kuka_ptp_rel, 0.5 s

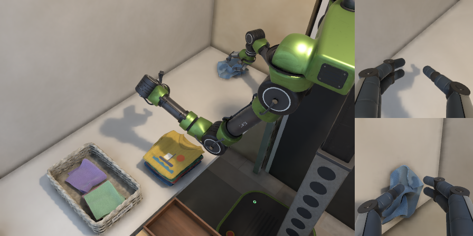R joints 24 9 99 2 -106 -26, 580 -392 928, 69 4 -73, 73 3 69, 34, tips 0 -26 146, 12 25 147, -12 25 147. L joints 5 22 90 49 -107 29, 679 131 1023, 64 -41 -65, -71 -63 -30, 33, tips 0 26 145, 12 -24 147, -12 -24 147. Torso joints 687. Base. Camera -140 978 2050, 44 -54 -72, -77 -64 1

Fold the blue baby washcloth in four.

R: PTP_REL {A1 -1.01, A2 0.12, A3 -1.28, A4 -1.08, A5 0.62, A6 5.79}
R: GRIP(35.2)
R: SET_thumb({thumb_x 0.0, thumb_y -0.9, thumb_z 0.0})
L: PTP_REL {A1 -2.99, A2 -1.55, A3 0.32, A4 4.53, A5 0.80, A6 5.76}
L: GRIP(32.7)
